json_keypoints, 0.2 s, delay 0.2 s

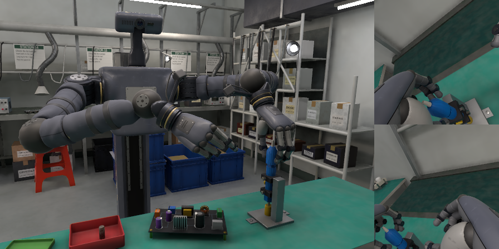R 622 84 220, 0 83 -56, 100 0 0, 16, tips 15 25 125, 15 69 125, 7 44 74, -10 40 66, -21 39 59. L 619 225 177, 0 0 -100, -100 -9 0, 35, tips 15 -22 124, 24 -72 125, 7 -72 125, -9 -40 63, -22 -39 59. Base. Camera 1148 -252 381, -90 39 -18, 40 92 0
{"right": {"points": [621.4, -15.0, 287.4, 603.5, 84.5, 220.2, 639.9, 84.3, 220.1], "thumb": [15.0, 24.8, 124.6], "index": [15.5, 68.9, 125.3], "middle": [6.5, 43.5, 74.0], "ring": [-9.9, 39.9, 66.1], "little": [-21.5, 39.0, 59.3]}, "left": {"points": [618.6, 225.4, 297.3, 591.2, 222.3, 177.4, 645.9, 227.5, 177.3], "thumb": [15.1, -22.1, 124.0], "index": [23.7, -72.1, 125.2], "middle": [6.6, -71.9, 125.4], "ring": [-9.5, -40.2, 63.3], "little": [-21.5, -39.3, 58.9]}, "base": [0.0, 0.0, 0.000]}

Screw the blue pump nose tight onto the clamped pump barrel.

{"right": {"points": [621.3, -15.0, 287.7, 603.4, 84.5, 220.5, 639.8, 84.4, 220.4], "thumb": [14.9, 25.3, 124.2], "index": [15.3, 68.0, 125.3], "middle": [6.5, 43.0, 73.7], "ring": [-10.0, 40.1, 65.9], "little": [-20.9, 39.3, 59.1]}, "left": {"points": [618.5, 225.8, 297.6, 605.1, 204.2, 177.6, 632.4, 246.3, 177.5], "thumb": [15.1, -26.1, 124.0], "index": [23.7, -68.2, 125.1], "middle": [6.6, -66.9, 125.4], "ring": [-9.4, -40.1, 65.9], "little": [-21.3, -39.4, 59.3]}}
